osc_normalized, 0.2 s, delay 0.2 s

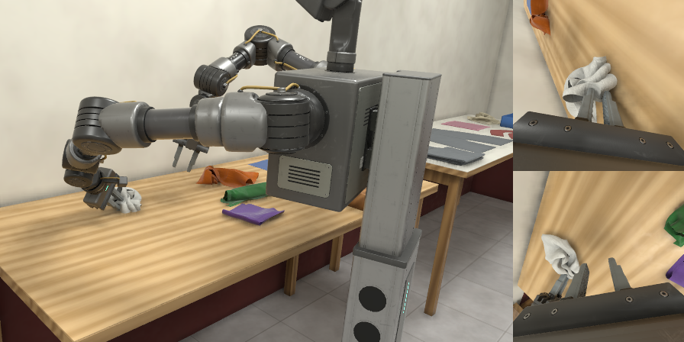R 557 -108 932, 34 5 -94, -78 -55 -31, 36. L 673 57 830, 9 -74 -67, -8 67 -74, 17. Base. Camera -280 1061 1346, 42 -86 -28, -89 -46 7

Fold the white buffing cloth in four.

[0.000, 0.000, 0.000, 0.000, 0.000, 0.000, 0.34, 0.001, 0.014, -0.008, 0.000, 0.000, 0.000, 0.88, 0.000, 0.000, 0.000]
